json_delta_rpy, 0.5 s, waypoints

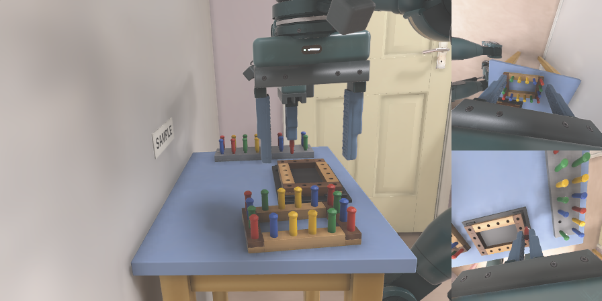R 377 -175 822, 0 -1 -100, 0 -100 1, 11. L 399 168 891, 0 1 -100, 100 0 0, 80. Base. Camera 456 524 1001, 9 -95 -29, -99 -7 -7

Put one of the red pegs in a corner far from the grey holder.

{"right": {"position": {"x": 17.4, "y": 119.2, "z": 0.0}, "rotation": {"roll": 0.6, "pitch": -0.4, "yaw": 0.0}, "grip": 0.00}, "left": {"position": {"x": 0.3, "y": -0.1, "z": 0.1}, "rotation": {"roll": 0.0, "pitch": 0.1, "yaw": 0.0}}}
